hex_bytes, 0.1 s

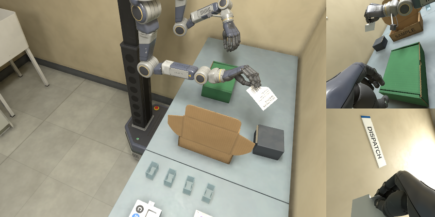R 387 635 701, 68 22 -70, 50 -84 22, 0, tips 15 42 124, 21 52 125, 4 49 125, -12 45 121, -27 49 109. L 364 737 1122, 4 98 -19, -23 19 95, 24, tips 16 -30 123, 21 -68 125, 4 -71 125, -13 -70 121, -28 -72 109. Base. Camera 1783, 0 74 67, 100 0 0

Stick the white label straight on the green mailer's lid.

88B8817557448297A9FFF8008008008008008008008008008008008008008008007AF7628367CF83B8DCB9F7F788982B8007C68168007F1815800800800800800800800800800
